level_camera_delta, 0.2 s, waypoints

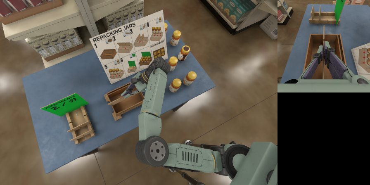R -68 719 237, -69 63 -35, -46 0 89, 2. Base. Camera 823, 0 94 33, 100 0 0

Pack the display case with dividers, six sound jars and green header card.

R502518501499500502498
